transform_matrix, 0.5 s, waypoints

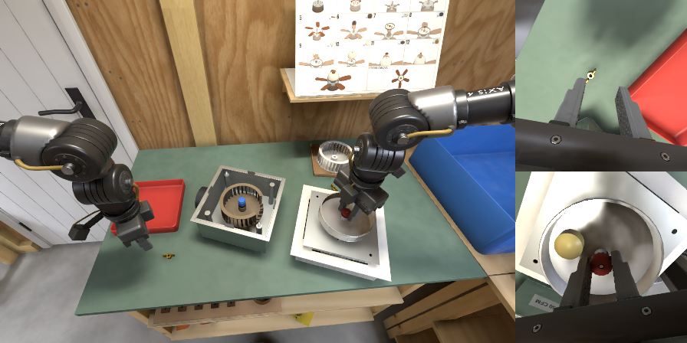R 469 -234 133, 0 0 -100, -87 -49 0, 25. L 404 279 114, 0 0 -100, 87 49 0, 37. Base. Head 0 47. Camera 130 0 648, 68 0 -73, 0 -100 0
right matrix: 0.492 -0.871 0.000 0.469 -0.871 -0.492 0.002 -0.234 -0.001 -0.001 -1.000 0.133; gripper: 0.025
left matrix: -0.491 0.871 -0.001 0.404 0.871 0.491 0.002 0.279 0.002 0.000 -1.000 0.114; gripper: 0.037
base: 0.000 0.000 0.000
head: 0.001 0.819

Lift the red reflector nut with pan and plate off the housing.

right matrix: 0.491 -0.871 0.000 0.469 -0.871 -0.491 0.001 -0.236 -0.001 -0.001 -1.000 0.121; gripper: 0.036
left matrix: -0.490 0.871 0.000 0.403 0.871 0.490 0.001 0.279 0.001 0.000 -1.000 0.114
